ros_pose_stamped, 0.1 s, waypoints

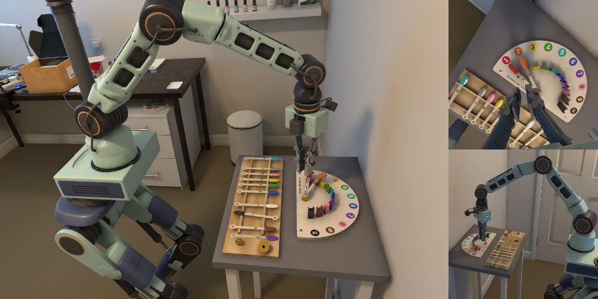R 589 29 85, 0 0 -100, 79 -61 0, 14. Base. Camera 549 -745 648, -20 82 -54, 98 17 -10
pose: {position: {x: 0.5893, y: 0.0292, z: 0.0854}, orientation: {x: 0.897, y: 0.442, z: 0.002, w: 0.002}}
gripper: {position: 0.0139}
base: {forward: 0.0000, left: 0.0000, turn_left: 0.000}

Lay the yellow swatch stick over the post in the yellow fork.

pose: {position: {x: 0.5193, y: 0.0395, z: 0.0884}, orientation: {x: 0.977, y: 0.212, z: 0.002, w: 0.000}}
base: {forward: 0.0002, left: -0.0001, turn_left: 0.000}
